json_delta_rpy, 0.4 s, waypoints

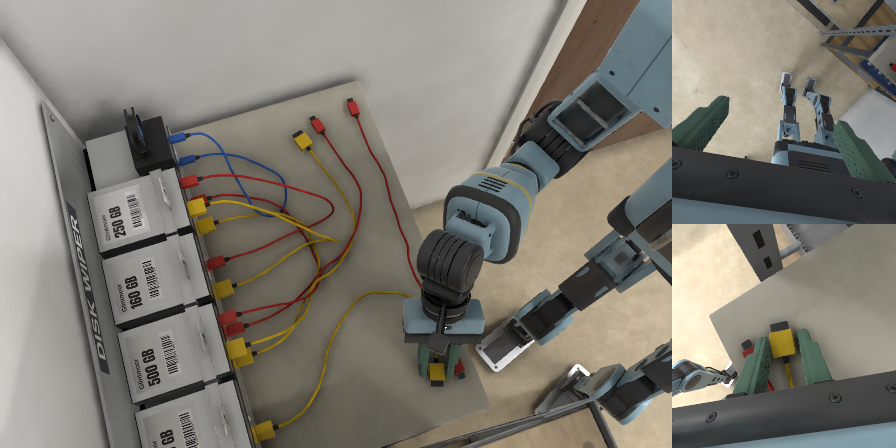R 386 -180 18, 38 42 -82, 75 -67 0, 30. L 293 199 385, 0 0 -100, 0 -100 0, 110. Camera 599 -167 1030, -23 -27 -93, -75 66 0

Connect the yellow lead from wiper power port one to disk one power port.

{"right": {"position": {"x": -0.1, "y": -0.1, "z": 1.5}, "grip": 0.00}, "left": {"position": {"x": 0.0, "y": -0.1, "z": 0.0}}}
